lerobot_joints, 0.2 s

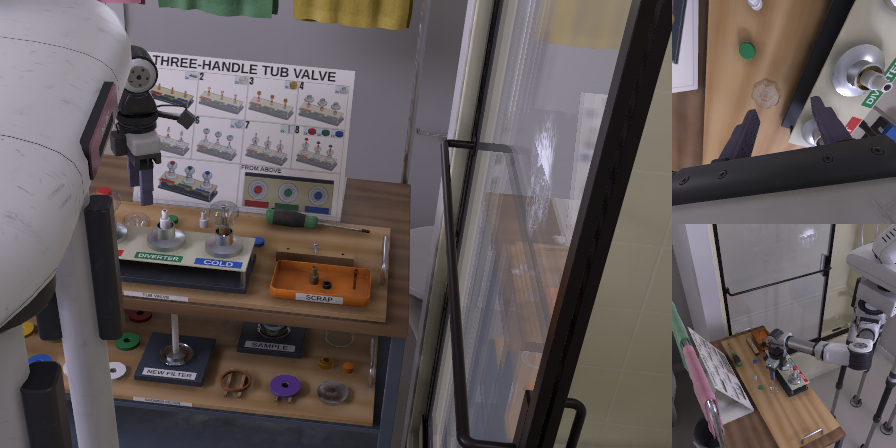R joints -37 108 97 112 76 78 -5, 673 -145 963, -1 1 -100, -92 -39 0, 63. Torso joints 671. Base. Camera -644 -339 1700, 85 -10 -52, -8 -99 7
{"j1.pos": -37.1, "j2.pos": 107.6, "j3.pos": 96.7, "j4.pos": 112.2, "j5.pos": 75.6, "j6.pos": 78.2, "j7.pos": -5.4, "grip.pos": 57, "t1.pos": 670.5, "forward.pos": 0.0, "left.pos": 0.0, "turn_left.pos": 0.0}

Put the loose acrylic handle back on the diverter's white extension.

{"j1.pos": -37.1, "j2.pos": 107.8, "j3.pos": 99.6, "j4.pos": 110.0, "j5.pos": 75.8, "j6.pos": 75.7, "j7.pos": -23.0, "grip.pos": 61, "t1.pos": 670.5, "forward.pos": -0.1, "left.pos": 0.0, "turn_left.pos": 0.0}
